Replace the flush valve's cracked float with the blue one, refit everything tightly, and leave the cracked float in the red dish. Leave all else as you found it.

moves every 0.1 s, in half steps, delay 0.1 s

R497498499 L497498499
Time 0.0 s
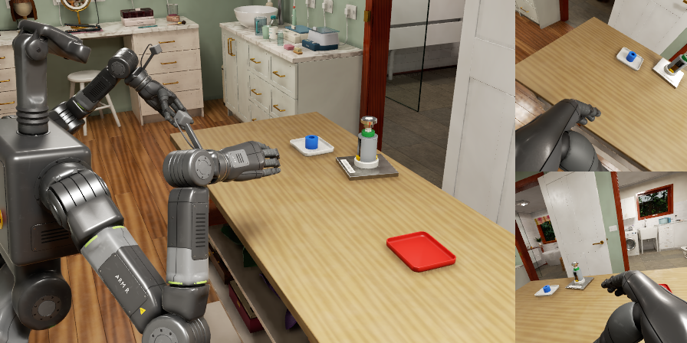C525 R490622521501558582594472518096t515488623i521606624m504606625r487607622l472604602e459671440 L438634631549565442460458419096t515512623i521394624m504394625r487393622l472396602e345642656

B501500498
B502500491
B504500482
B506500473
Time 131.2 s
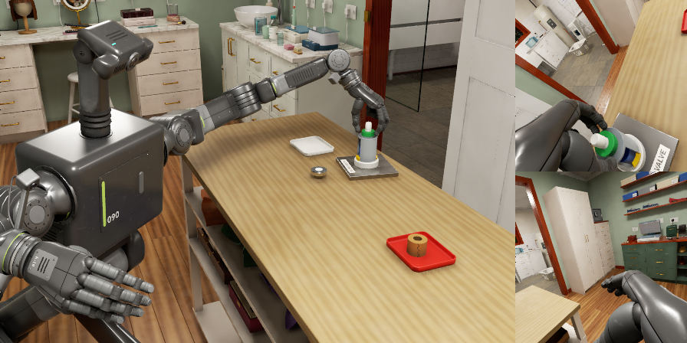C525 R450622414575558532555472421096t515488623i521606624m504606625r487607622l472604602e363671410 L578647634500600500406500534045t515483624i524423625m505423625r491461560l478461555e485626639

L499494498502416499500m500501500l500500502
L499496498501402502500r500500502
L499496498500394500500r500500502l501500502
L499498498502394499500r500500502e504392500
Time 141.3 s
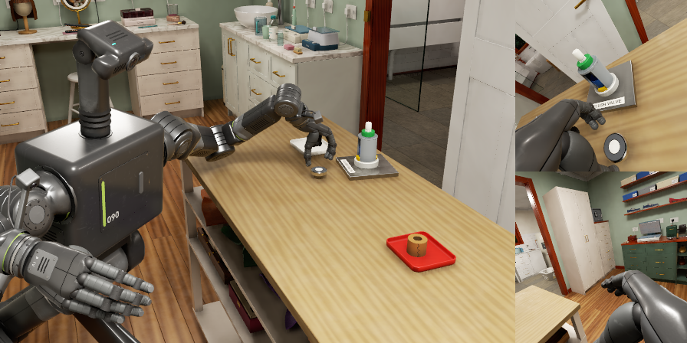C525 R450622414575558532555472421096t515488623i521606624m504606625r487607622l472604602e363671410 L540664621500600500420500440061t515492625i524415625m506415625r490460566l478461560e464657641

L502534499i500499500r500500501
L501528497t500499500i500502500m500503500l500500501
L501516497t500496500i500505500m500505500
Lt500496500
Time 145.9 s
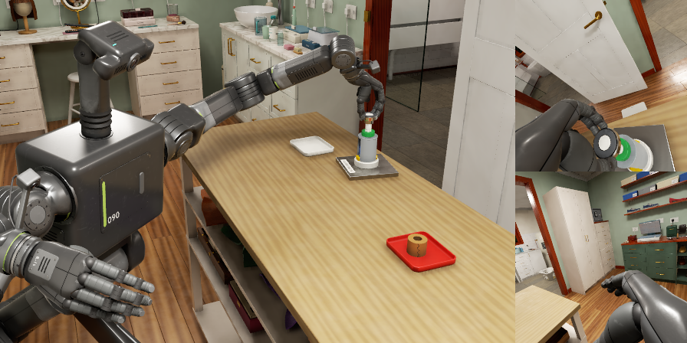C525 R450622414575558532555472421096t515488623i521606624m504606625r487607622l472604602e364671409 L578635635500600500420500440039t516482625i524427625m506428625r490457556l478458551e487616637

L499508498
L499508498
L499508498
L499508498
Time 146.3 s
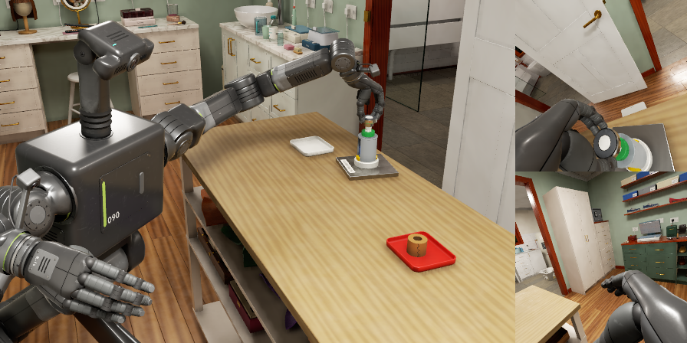C525 R450622414575558532555472421096t515488623i521606624m504606625r487607622l472604602e364671409 L578637635500600500420500440039t516482625i524427625m506428625r490457556l478458551e486617638

L499510498
L499512498
L499516498
L500520500
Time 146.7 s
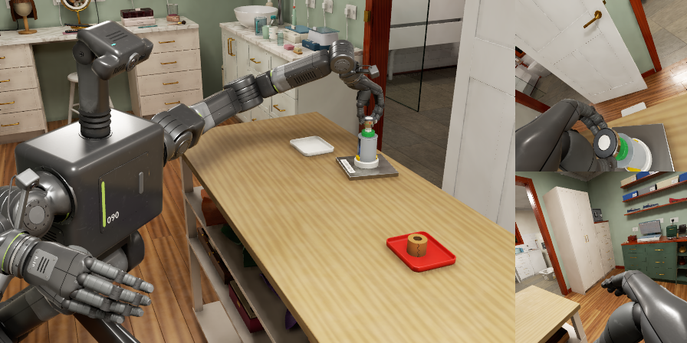C525 R449622414575558532555472421096t515488623i521606624m504606625r487607622l472604602e364671409 L578638635501600500420501440039t516482624i524427625m506428625r490457556l478458551e486618638

L500524500
L500524500
hold
L502524499
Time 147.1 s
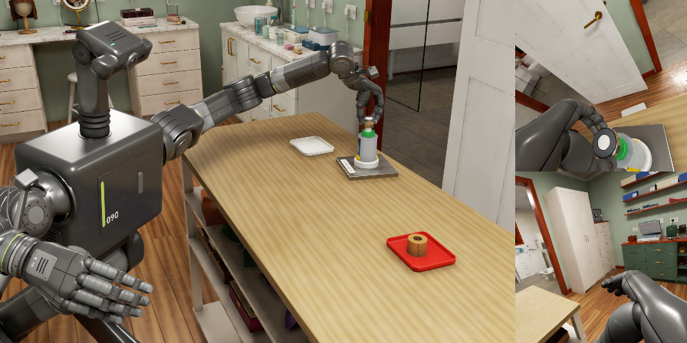C525 R449622414575558532555472421096t515488623i521606624m504606625r487607622l472604602e364671409 L578638635502600500420502440039t516481624i523427625m506428625r490457556l478458551e486619638

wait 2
L500516500
L500508500
L502500499
L501492497
L501492497
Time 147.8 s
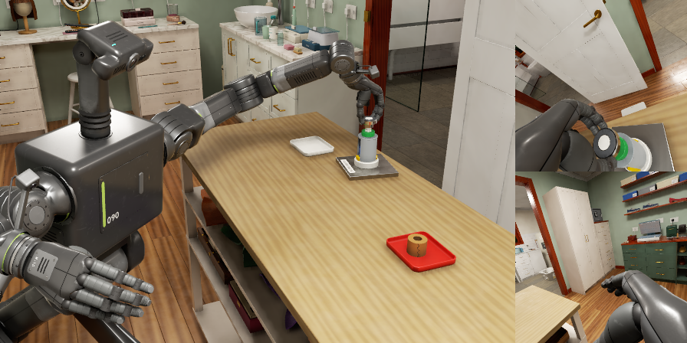C525 R450622414575558532555472421096t515488623i521606624m504606625r487607622l472604602e364671409 L578638635500600500420500440039t516482624i523427625m506428625r490457556l478458551e486618638

L501492497
Li498523494
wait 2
L501490497t501477495i498512498m500511497
Lt499500500i499500500m500501500
Lt500501500i500499500m500499500
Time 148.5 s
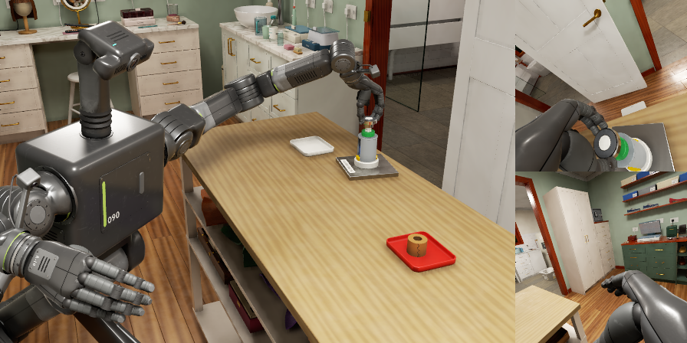C525 R450622414575558532555472421096t515488623i521606624m504606625r487607622l472604602e364671409 L578637635500600500420500440040t516482625i524426626m506428626r490457556l478458551e486618638

Lt500501500i500498500m500498500
Lt500501500i500498500
L499494498t500501500i500497500m500498500
L499482498t500506499i500493499m500492499r500502503l500501503
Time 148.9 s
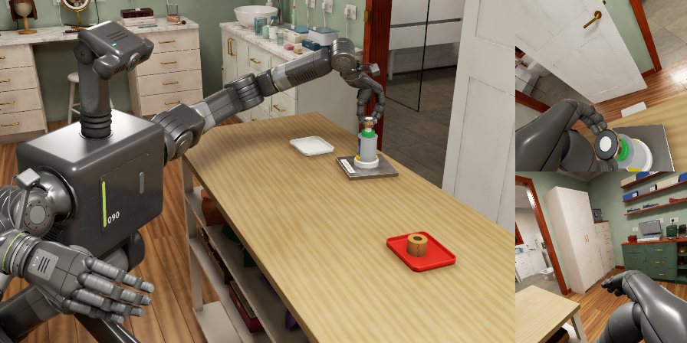C525 R450622414575558532555472421096t515488623i521606624m504606625r487607622l472604602e364671409 L578636635500600500420500440045t515485625i524424626m506425626r490457556l478458551e487617638

L498464497497500499500t500502499i500496499m500495499r500503504
L494454483492502495500t500505500i500492500m500492500r500502506l501502506
L489454467486502490500t500508500i500489500m500490500l501501503
L482468450478502483500t500510500i500489500m501489500l500500503
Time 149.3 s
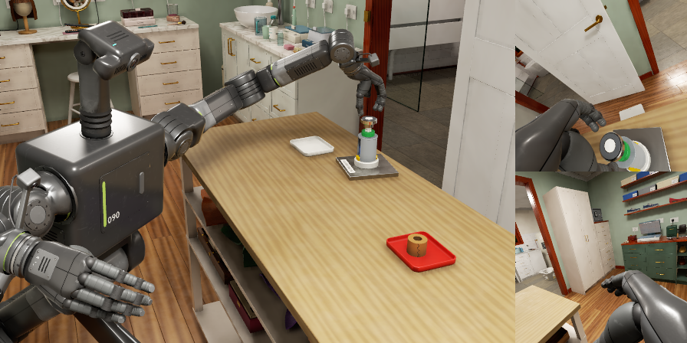C525 R450622414575558532555472421096t515488623i521606624m504606625r487607622l472604602e364671409 L577629633503600496420500441058t515490624i524417625m506417625r490460561l478460555e487615637

L480484439471504480500i500494500r500500502l500500502
L480494432468506480500r500500502
L480494432467506478500m500499500r500500502
L482494434468504480500r500500502l501500501
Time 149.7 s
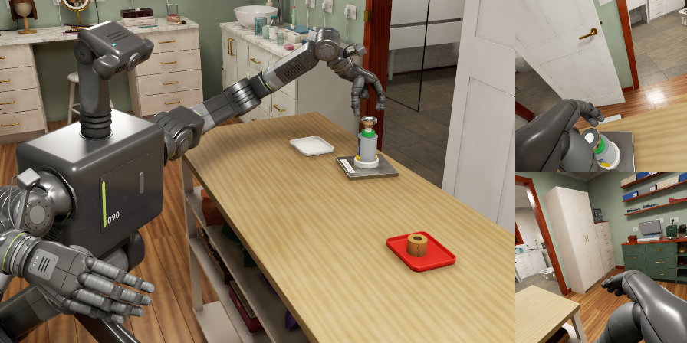C525 R450622414575558532555472421096t515488623i521606624m504606625r487607622l472604602e364671409 L574626621514597479418499443075t515498624i524408626m507408625r490460564l478460558e484622640

L482494438471504480500r500500502e482542509
L486496452476504484500e484528508
L490498469485502491500l500501501e490520504
L494498483492502495500
